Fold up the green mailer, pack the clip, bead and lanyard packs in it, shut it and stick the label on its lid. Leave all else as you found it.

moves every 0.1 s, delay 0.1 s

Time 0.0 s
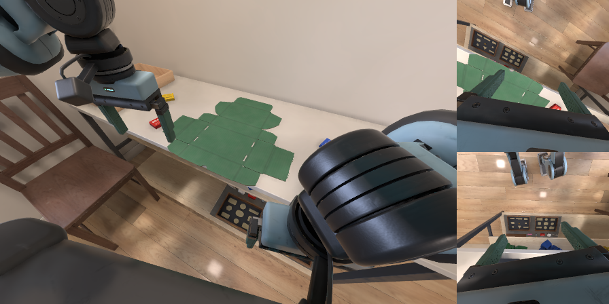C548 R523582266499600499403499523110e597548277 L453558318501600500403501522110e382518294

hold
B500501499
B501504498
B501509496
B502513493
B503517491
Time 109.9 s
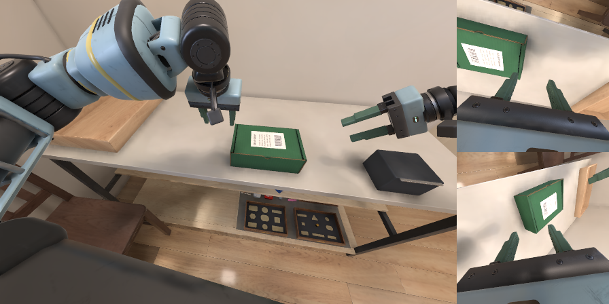C548 R579570334434570527430429510061e626558248 L493566340505594534401500514060e416534315

hold
hold
hold
R499500500
hold
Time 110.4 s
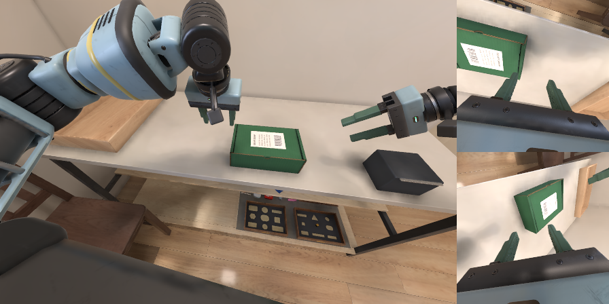C548 R579570334434570527430429510061e626558248 L492566340505594534401500514060e416534314

hold
hold
hold
hold
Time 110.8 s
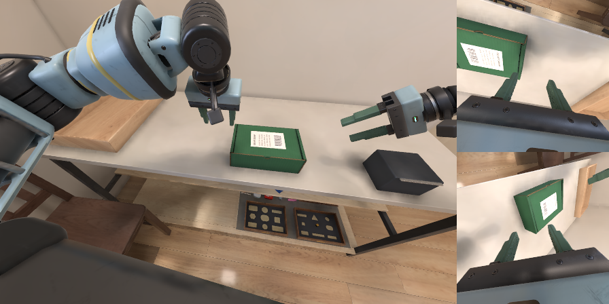C548 R579570334434570527430429510061e626558248 L492566341505594534401500514060e416534314

hold
hold
hold
hold
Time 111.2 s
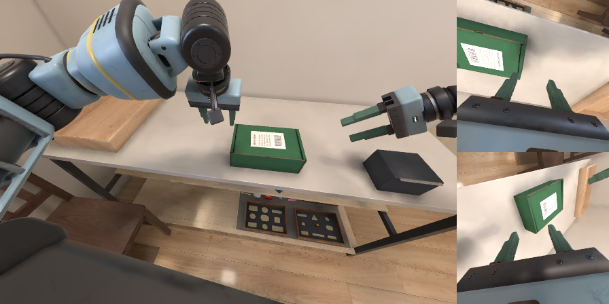C548 R579570334434570527430429510061e626558248 L493566341505594534401500514060e416534314

done
